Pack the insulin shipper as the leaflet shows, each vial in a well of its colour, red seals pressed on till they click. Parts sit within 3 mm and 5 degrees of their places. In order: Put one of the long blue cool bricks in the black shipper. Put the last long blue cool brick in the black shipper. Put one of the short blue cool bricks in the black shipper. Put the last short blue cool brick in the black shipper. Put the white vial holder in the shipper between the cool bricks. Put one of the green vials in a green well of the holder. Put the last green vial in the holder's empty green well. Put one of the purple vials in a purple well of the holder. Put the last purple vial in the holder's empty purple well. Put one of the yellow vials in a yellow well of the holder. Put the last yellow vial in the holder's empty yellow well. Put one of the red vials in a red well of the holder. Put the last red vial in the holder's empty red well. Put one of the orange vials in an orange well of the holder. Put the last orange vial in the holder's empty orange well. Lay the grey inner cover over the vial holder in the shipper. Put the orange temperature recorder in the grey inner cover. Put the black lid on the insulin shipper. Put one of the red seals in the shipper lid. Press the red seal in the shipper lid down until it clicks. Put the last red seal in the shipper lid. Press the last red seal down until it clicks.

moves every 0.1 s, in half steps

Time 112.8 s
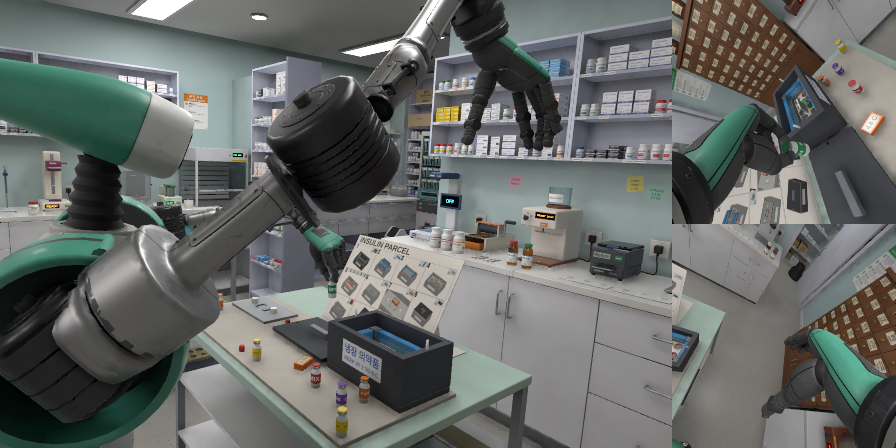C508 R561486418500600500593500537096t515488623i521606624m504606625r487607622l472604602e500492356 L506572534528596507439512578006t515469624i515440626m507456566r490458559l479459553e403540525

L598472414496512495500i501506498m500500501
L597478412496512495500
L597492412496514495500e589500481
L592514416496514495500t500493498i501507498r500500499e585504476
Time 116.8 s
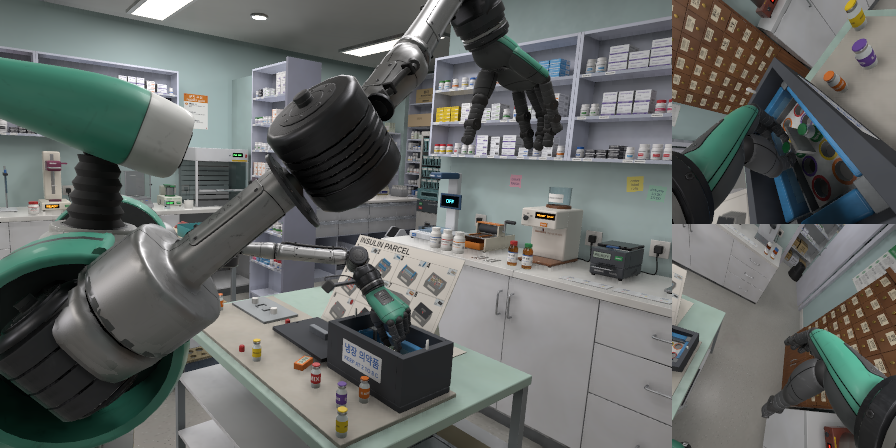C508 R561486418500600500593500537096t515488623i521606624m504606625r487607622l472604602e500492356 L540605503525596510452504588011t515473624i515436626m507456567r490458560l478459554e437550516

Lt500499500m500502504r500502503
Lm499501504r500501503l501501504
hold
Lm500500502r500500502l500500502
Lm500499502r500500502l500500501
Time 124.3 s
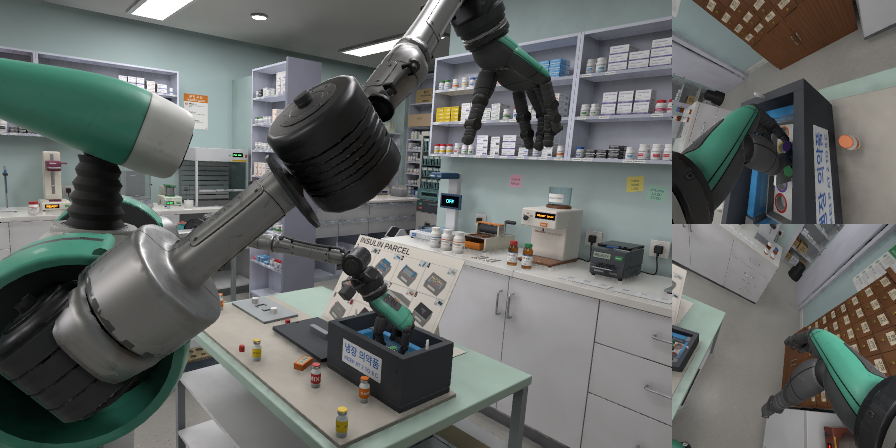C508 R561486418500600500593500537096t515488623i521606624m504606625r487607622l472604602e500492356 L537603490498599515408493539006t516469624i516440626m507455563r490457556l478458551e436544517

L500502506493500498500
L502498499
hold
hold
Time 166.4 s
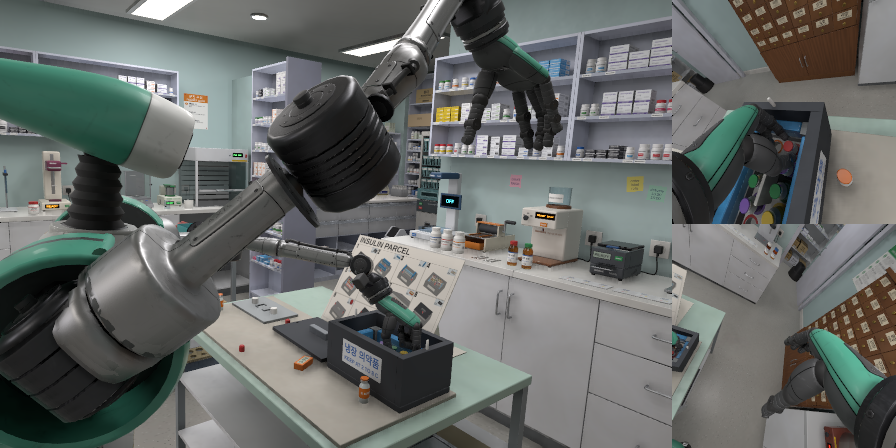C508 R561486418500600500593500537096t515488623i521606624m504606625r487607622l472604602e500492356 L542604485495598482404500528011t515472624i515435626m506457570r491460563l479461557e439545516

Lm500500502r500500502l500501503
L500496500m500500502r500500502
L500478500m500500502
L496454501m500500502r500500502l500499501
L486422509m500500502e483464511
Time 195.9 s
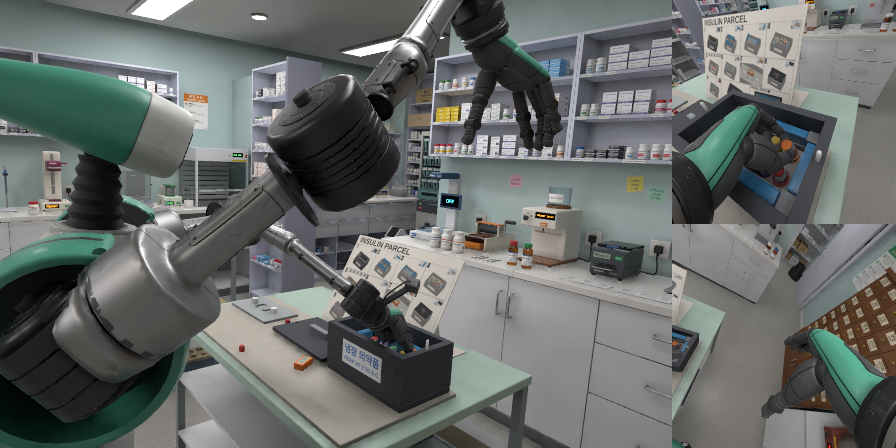C508 R561486418500600500593500537096t515488623i521606624m504606625r487607622l472604602e500492356 L548601490552586503487511401005t516467624i516438625m507455563r490457556l478458551e453532506

L496508500
L493504498
hold
L502502499499500509500
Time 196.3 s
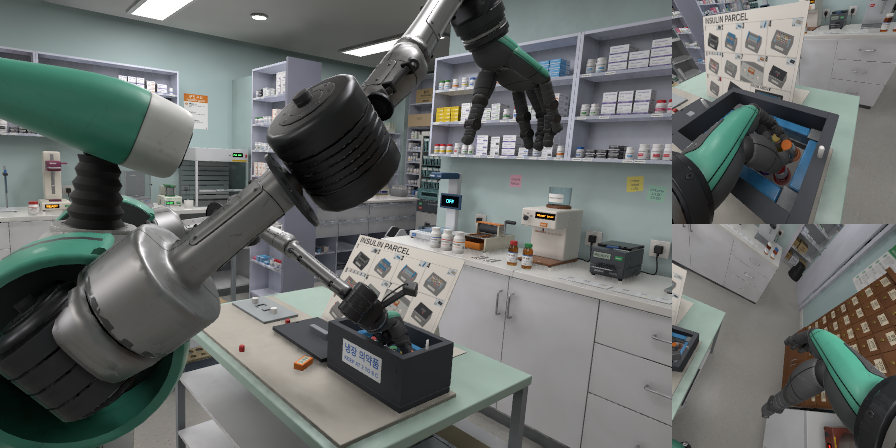C508 R561486418500600500593500537096t515488623i521606624m504606625r487607622l472604602e500492356 L547602490551586503487511401005t516467624i516439625m507455563r490457556l478458551e452532506

L511506502496500519500
L519510506494500528500
L521514505492500531500
L511510502495500521500
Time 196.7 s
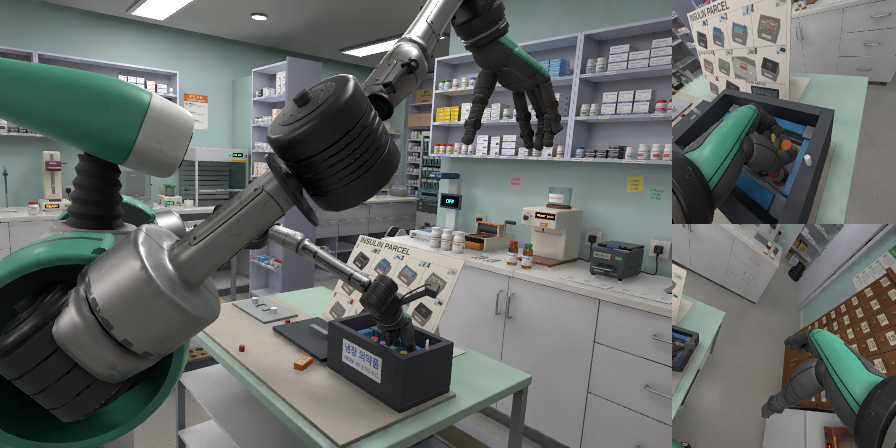C508 R561486418500600500593500537096t515488623i521606624m504606625r487607622l472604602e500492356 L550605491533594499486504401005t516467624i516439625m507455563r490457556l478458551e457533502

hold
hold
hold
L500498500
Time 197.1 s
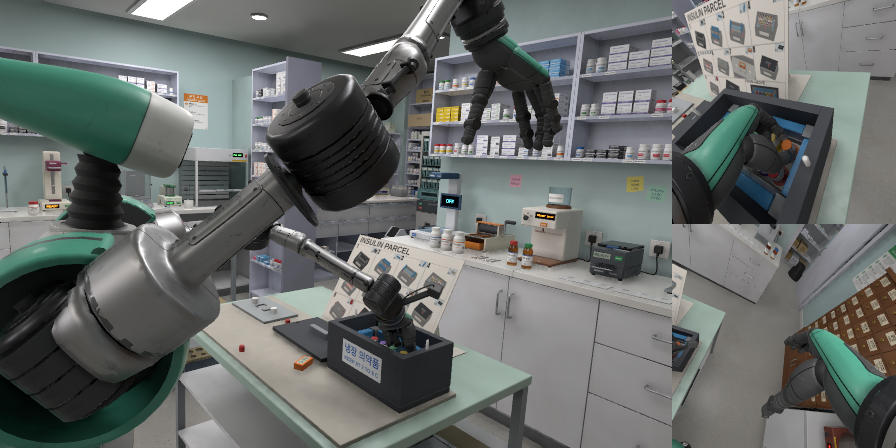C508 R561486418500600500593500537096t515488623i521606624m504606625r487607622l472604602e500492356 L550605491532595498486503401005t516467624i516439625m507455563r490457556l478458551e458533501

hold
Lt500495499i500505499
Lt500501500i500501500
Li500499500
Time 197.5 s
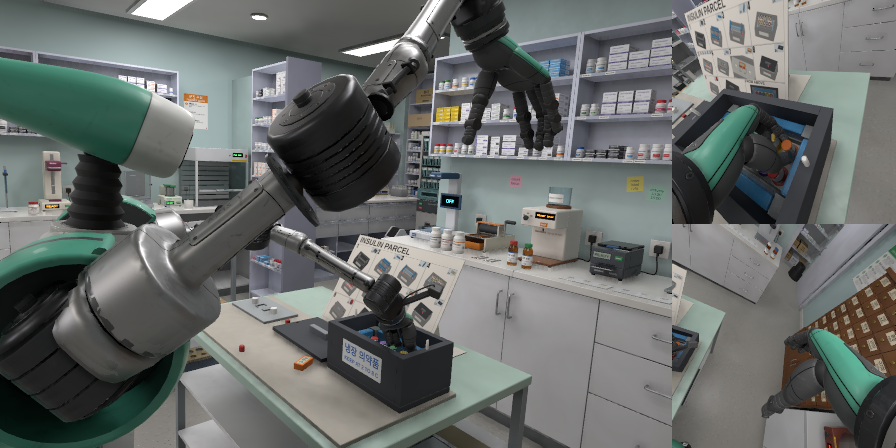C508 R561486418500600500593500537096t515488623i521606624m504606625r487607622l472604602e500492356 L550605490532595498486503401006t515468624i515438625m507455563r490457556l478458551e458533501

Lt500501500i500499500
Lt500501500i500498500
hold
hold
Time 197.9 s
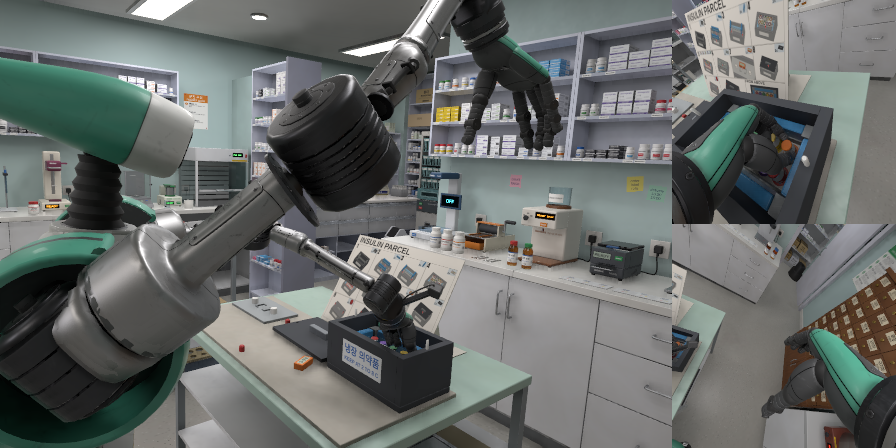C508 R561486418500600500593500537096t515488623i521606624m504606625r487607622l472604602e500492356 L550605490532595498486503401008t515469624i515436625m507455563r490457556l478458551e458533501

hold
hold
hold
L500476500
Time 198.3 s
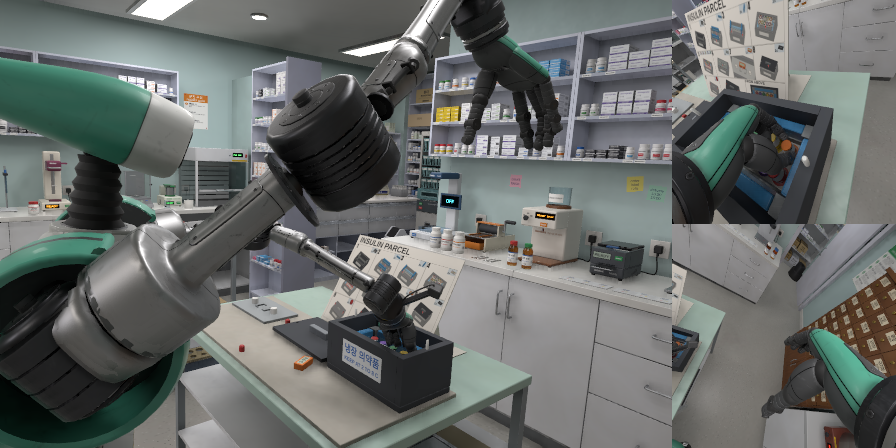C508 R561486418500600500593500537096t515488623i521606624m504606625r487607622l472604602e500492356 L550605490532595499486503401009t515469624i515436625m507455563r490457556l478458551e458533501

L500448500e494472502
L499422498t500502500m500500502r500501502l500501501e489460504
L499410498m500501506r500504504l501503503e485460506
L498422501498500501500t500502500i500499500m500501504r500501505l501502505e489468504
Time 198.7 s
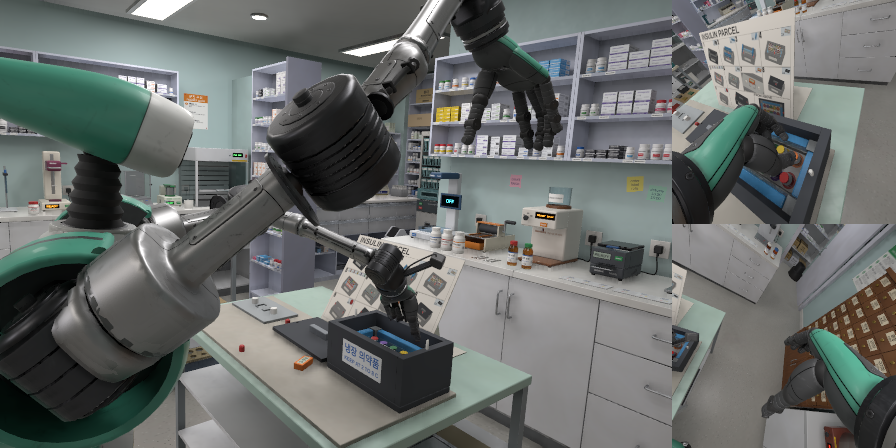C508 R561486418500600500593500537096t515488623i521606624m504606625r487607622l472604602e500492356 L550587490532595498485503401010t515471624i515435625m507456567r490459558l478461553e456526502

L500442500m500501507r500501503e492474501
L500470500t500501500r500499505l500500502
Lm500500505l500500502
hold
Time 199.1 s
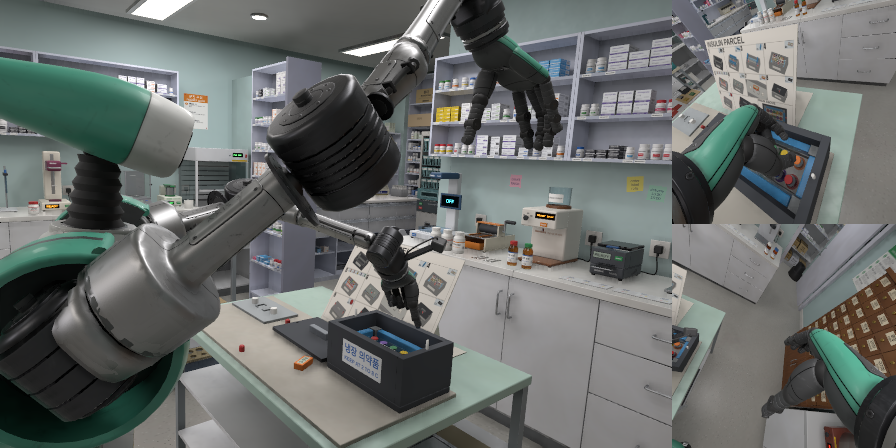C508 R561486418500600500593500537096t515488623i521606624m504606625r487607622l472604602e500492356 L550582490532595498486502401011t515472624i516434625m507456572r490459564l478461557e454523502

Lm500500502r500500502
Ll500500501
Lt500505501i500494502m499500505
Lt500517502i500483502m499496521
Lt500530501i502470501m497475543r500501501l501500501
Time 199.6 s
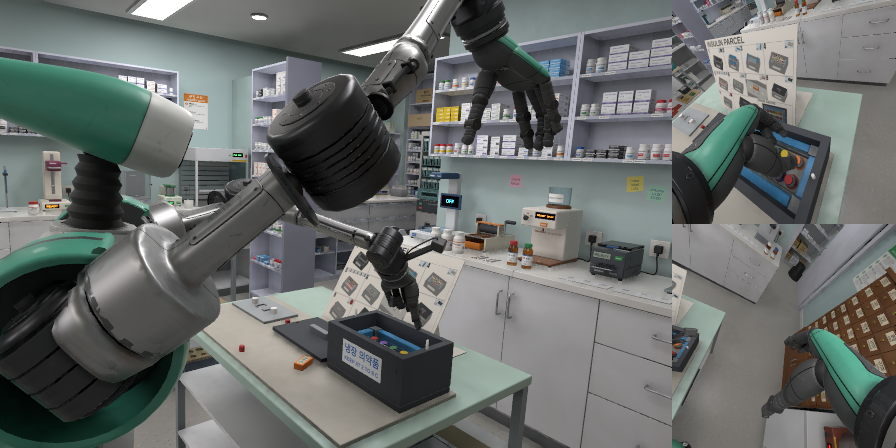C508 R561486418500600500593500537096t515488623i521606624m504606625r487607622l472604602e500492356 L550582490532595498486503401027t515482626i515423627m506456587r490459565l478461558e454523502

Lt500534498i506468498m499452546
Lt500525497i506477497m500443529l501500502
Li506489497m503463508l500500501
Lm502480500
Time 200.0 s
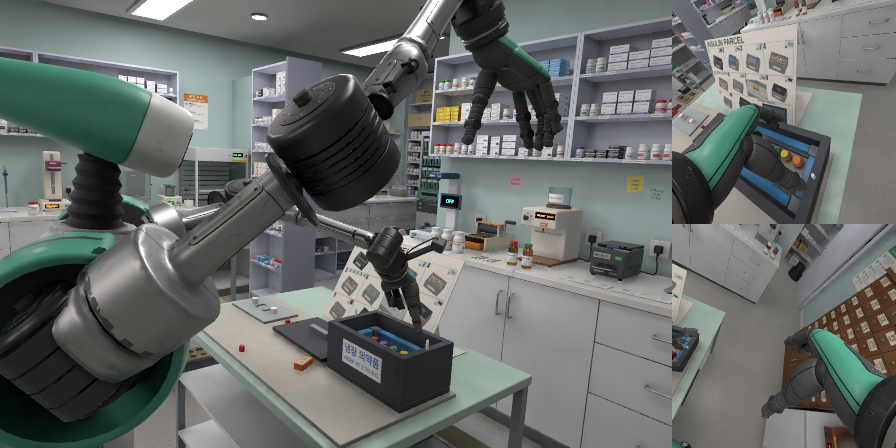C508 R561486418500600500593500537096t515488623i521606624m504606625r487607622l472604602e500492356 L550582490532595498486503401096t515511623i522397625m506399626r490460566l479461559e454523502

Lm501493499
Lt500494501i501501500m500502500
L491484510t500488501i501506500m500510499
L478468526501500502500t500484501i500510500m500512500
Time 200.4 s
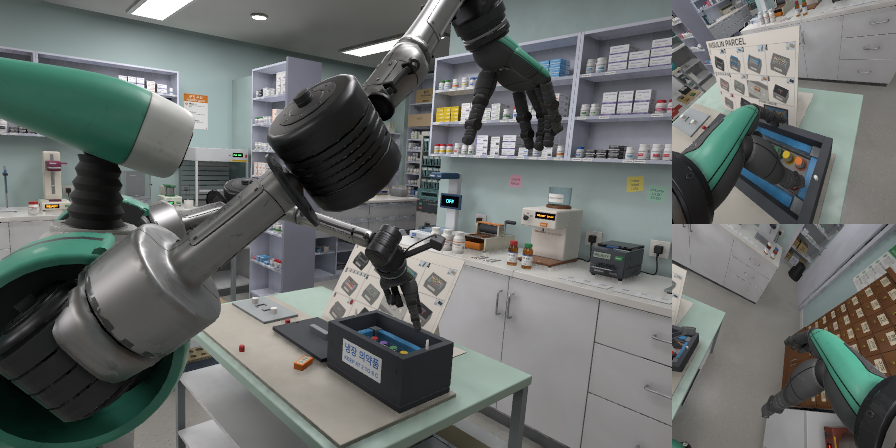C508 R561486418500600500593500537096t515488623i521606624m504606625r487607622l472604602e500492356 L549580492532595498485503401086t515503624i524402626m506402625r490460566l479461559e454522503

L455468556502498506500t500487500m500512500
L434482581501498508500t500487500i500509499m500513500
L423498596499498509500t500486500i500510500m500512500e422496553
L420510599499496509500t500485500i500511500m500512500
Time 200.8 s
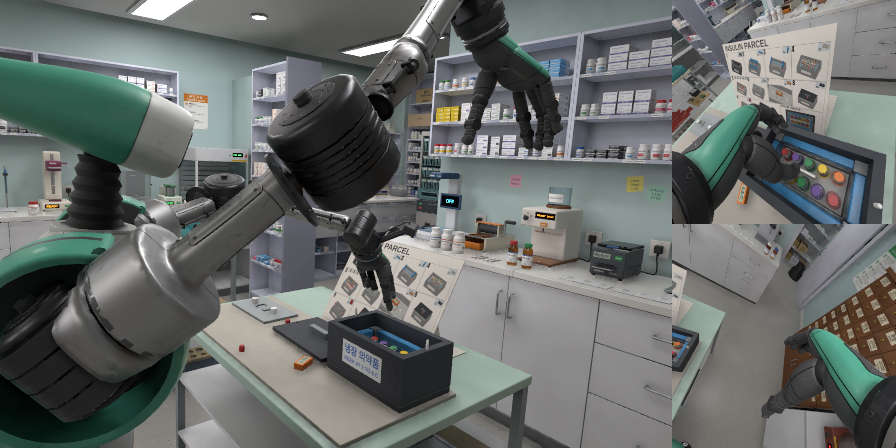C508 R561486418500600500593500537096t515488623i521606624m504606625r487607622l472604602e500492356 L534577510527596499487502401055t515486624i523415626m506417625r490460566l479461559e440521512

L419514597501496508500t500488500i500512500m500512500
L420516594501498508500t500492500i500511500m500512500
L421516596501498508500t500499500i500511500m500505500e421516530
L421518596500496511500t500498500i500506500m500504500e423514523
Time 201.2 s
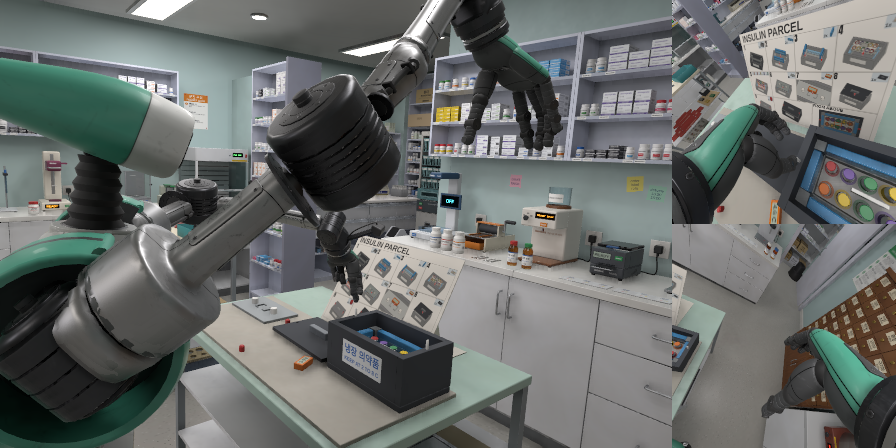C508 R561486418500600500593500537096t515488623i521606624m504606625r487607622l472604602e500492356 L517581531521598499489502401033t515478624i523429626m506429625r490460566l479461559e422525521

L421518596500496511500t500500499i500501500m500501500e424520518
L421518596501496508500t500494499i500501499m500504499r500500498l500500499e428526514
L421518596501496508500t500501500i500501500m501500500r499500500l501500500e431524509
L421518596501498508500t500498500i500504500m500501500r500500499
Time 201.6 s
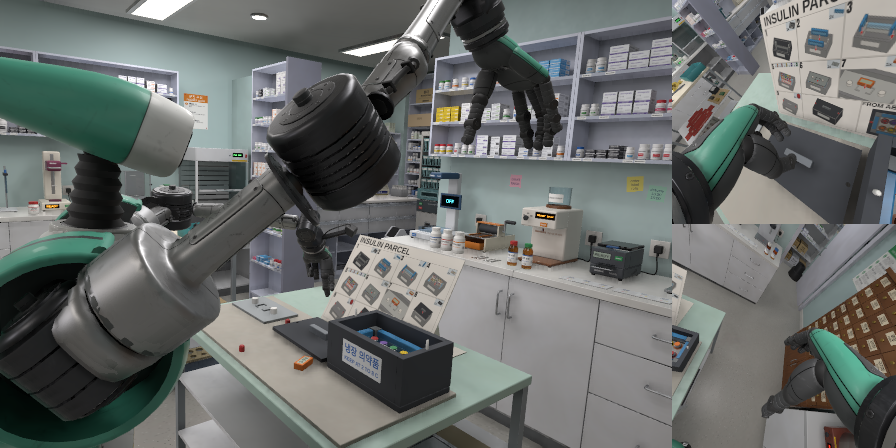C508 R561486418500600500593500537096t515488623i521606624m504606625r487607622l472604602e500492355 L499585552514599499491501400029t515475624i523430625m507431625r490460565l479461559e406529524

L421518596501498508500t500502501i500500501m500499501r500500501l500500501
L421518596501496508500t500500501
L422518598502496510500i500499500
L421520596502496510500
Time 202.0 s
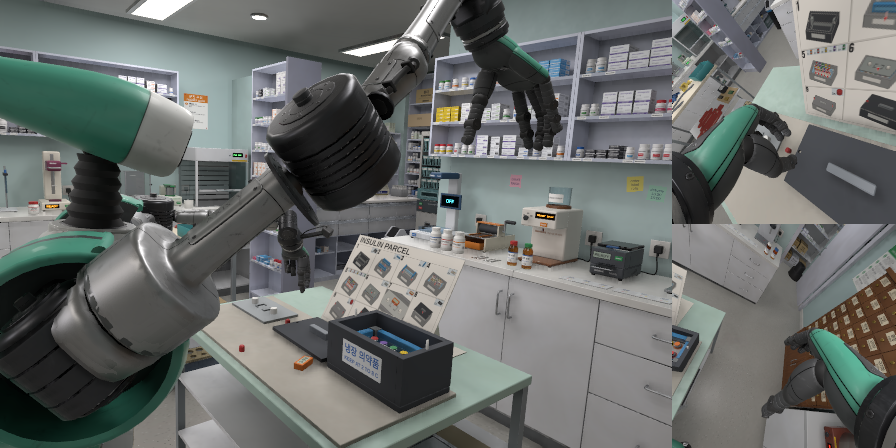C508 R561486418500600500593500537096t515488623i521606624m504606625r487607622l472604602e500492355 L481589573507600500493500400030t515476625i523431626m506430626r490460566l478461560e394535524

L423522596501496508500
L424528593501498508500
L427540590501498508500
L434554581500496506500
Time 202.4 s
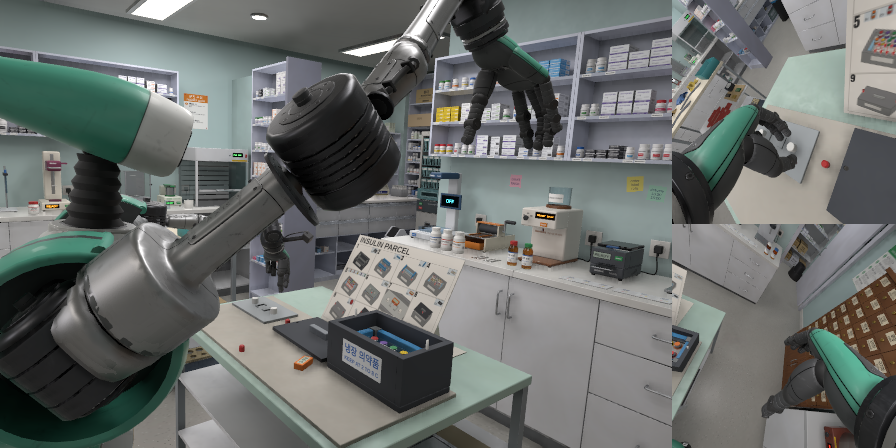C508 R561486418500600500593500537096t515488623i521606624m504606625r487607622l472604602e500492355 L465597593501600500495500400030t515476625i523431626m506430626r490460566l478461560e390537523

L453560556500498504500
L475556531
L492534512503498501500
L499512503
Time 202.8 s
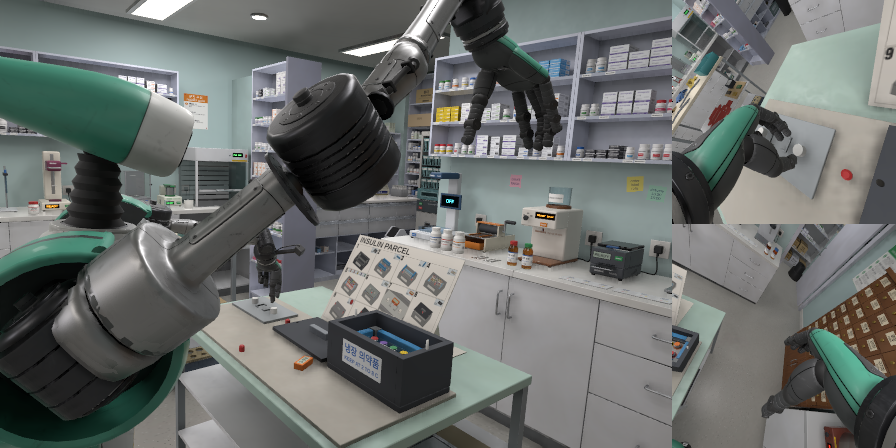C508 R561486418500600500593500537096t515488623i521606624m504606625r487607622l472604602e500492355 L459607599499600500496500400030t515475625i523431626m506430626r490460566l478461560e392539524

hold
hold
L501528497
L502554499
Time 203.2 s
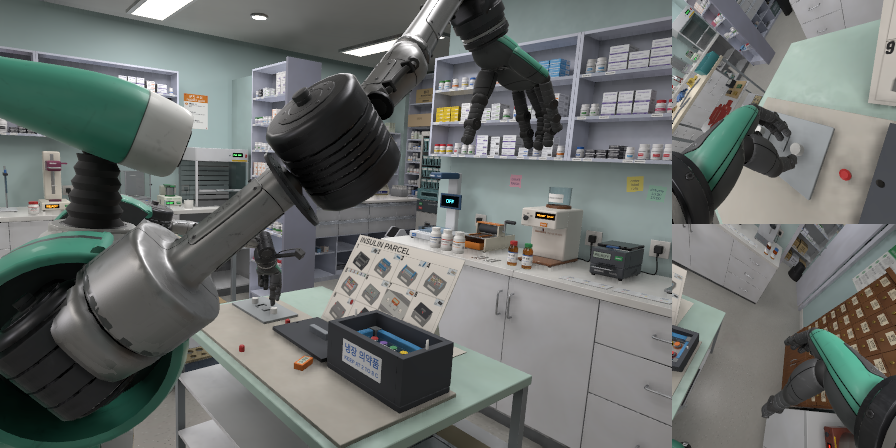C508 R561486418500600500593500537096t515488623i521606624m504606625r487607622l472604602e500492355 L459611599499600500497500400030t515475625i523431626m506430626r490460566l478461560e392539524

L502552499
L500536500
hold
L499504498
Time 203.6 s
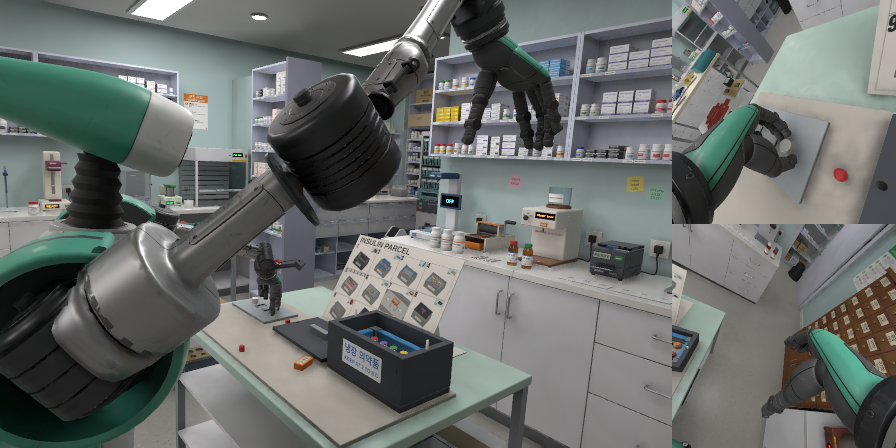C508 R561486418500600500593500537096t515488623i521606624m504606625r487607622l472604602e500492355 L460617599499600500497500400029t515475625i523431626m506430626r490460566l478461560e395540524

hold
L500502500
Lt500496500i500504500m500504500
Lt500494500i500506500m500506500
Li500506500m500506500
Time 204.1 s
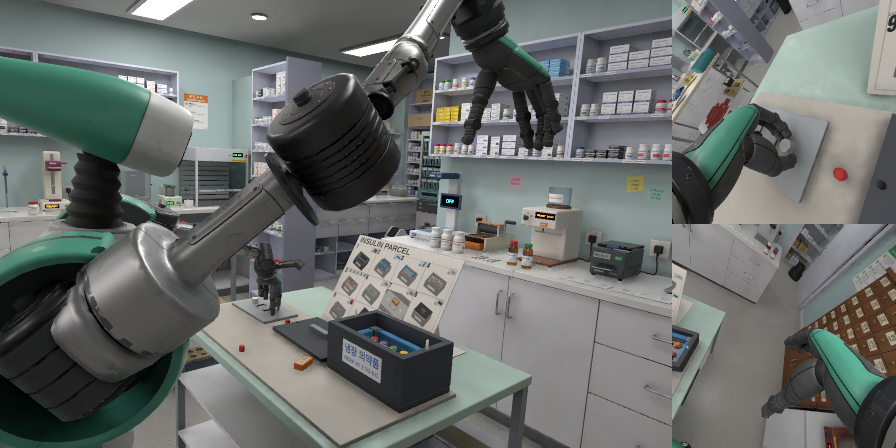C508 R561486417500600500593500537096t515488623i521606624m504606625r487607622l472604602e500492355 L460617599499600500497500400024t515473625i523434626m506434626r490460566l478461560e395540524

Lt500493500i500506500m500506500
Lt501483495i499509498m500508497r500500499l501500499
Lt503468487i498516494m499515493r500500497l501500497
Lt504467485i498516493m499515492
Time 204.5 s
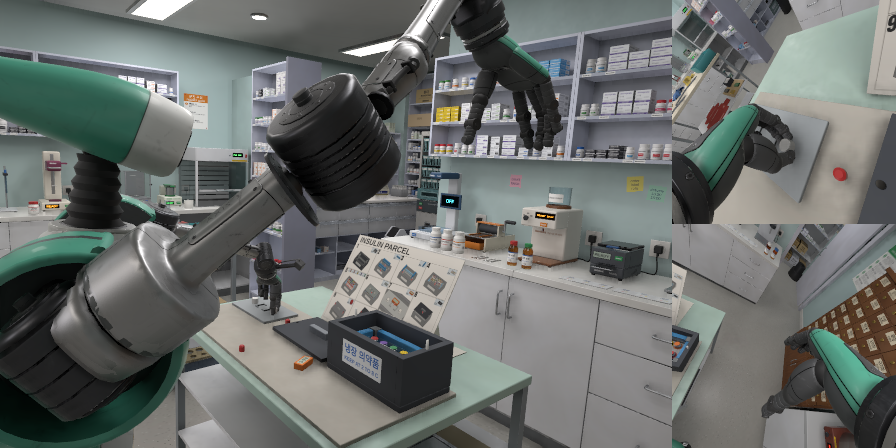C508 R561486418500600500593500537096t515488623i521606624m504606625r487607622l472604602e500492355 L460617599500600500497500400013t515467624i524439625m506438625r490460564l479461558e395540524

Lt503476490i498512495m499511494r500500497l501500497
L500498500t502481493i498509497m500509496r500500497l501499497
L500486500t502484495i498507498m500507497
L503466497t501486495r500500497l500500498
L514436482501500502500t501487496i498507498r500500497l500500498
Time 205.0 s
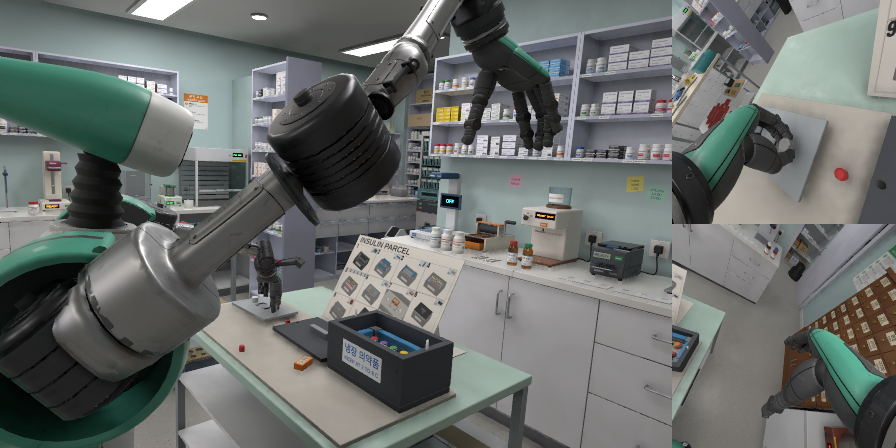C508 R561486418500600500593500537096t515488623i521606624m504606625r487607622l472604602e500492355 L460614599499600500496500400013t515467624i524439625m506438625r490460561l479460555e394540524

L528412461t501489496m500507497l500500498
L547412437501502504500t501489497i499506498r500499497l500499498
L563426418502502506500
L574442408501500508500t501486495i499508497l500499499
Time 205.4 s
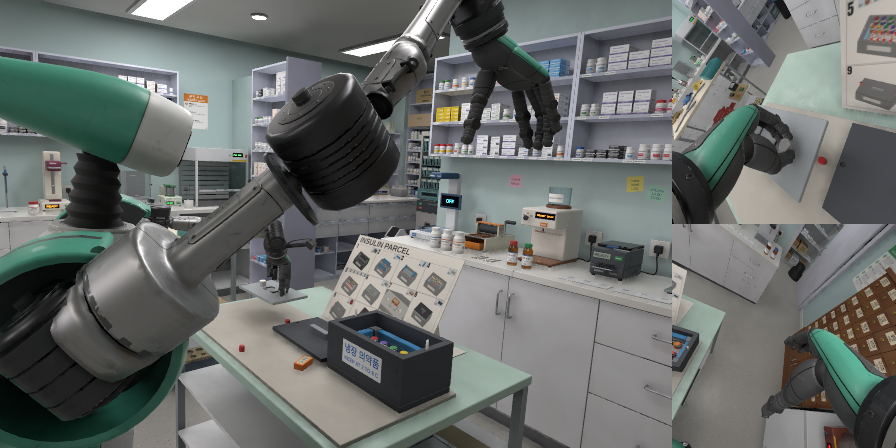C508 R561486418500600500593500537096t515488623i521606624m504606625r487607622l472604602e500492355 L469597586497600501496501400014t515468624i524439625m506438625r490459557l479460552e392538524

L578454402501500508500t501485495m500508496r500499499l500499499e545476506
L579460399502500506500e555474505
L577460398502500506500t502483494m500509496r499498499e563474502
L577464398501502508500t502482494i498509497e573474496
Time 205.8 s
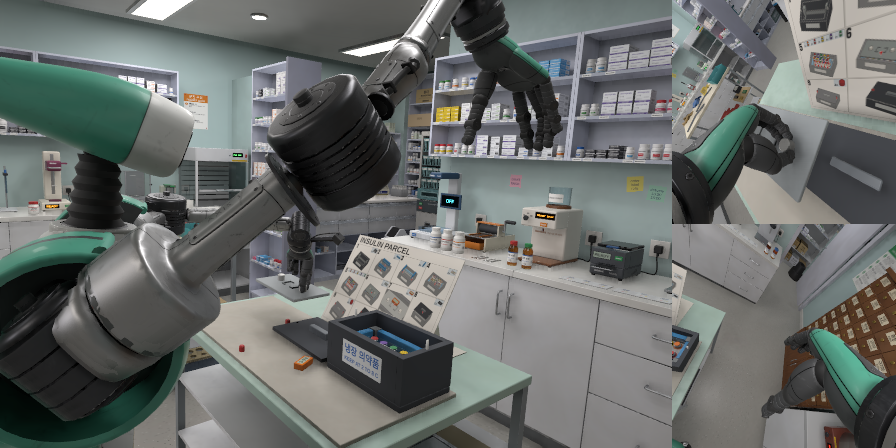C508 R561486418500600500593500537096t515488623i521606624m504606625r487607622l472604602e500492356 L486588565492600503496503400014t515467624i524439625m506438625r490458556l478459551e403533525

L579464397500502506500t502481493e582468490
L579464397500500506500e586468484
L577464400502500506500e590474479
L576464401503502507500m499510496e591472470
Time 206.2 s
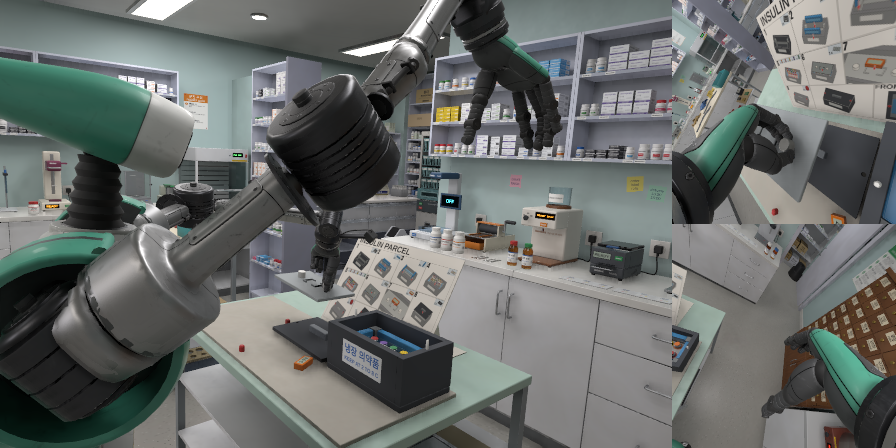C508 R561486418500600500593500537096t515488623i521606624m504606625r487607622l472604602e500492356 L503580544488599504495504400013t515467624i524439625m507438625r490457556l478459551e422526522

L576464401501502508500e594470460
L577464400502500506500
L577464400502500506500
L576466401502502506500
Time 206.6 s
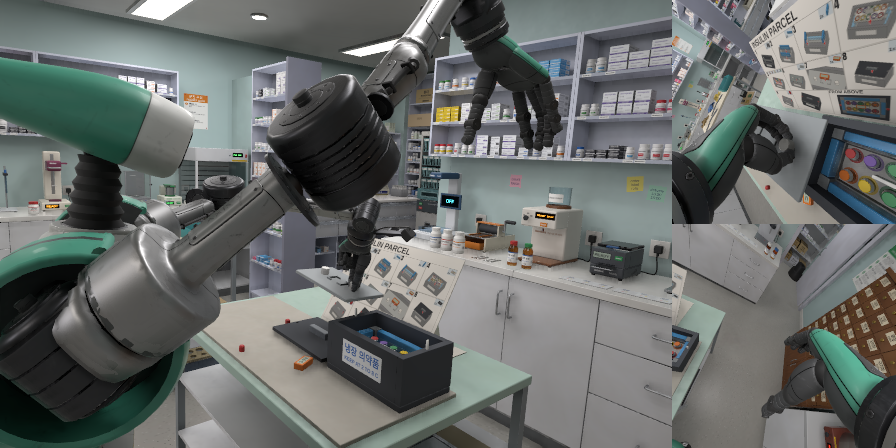C508 R561486418500600500593500537096t515488623i521606624m504606625r487607622l472604602e500492356 L520573522483598506494505400013t515467624i524439625m506438625r490457556l478459551e442521511

L575468399502502506500e589486424
L577476398502500506500e591490408
L577484400502500506500e587500396
L573514406502502506500e577520394
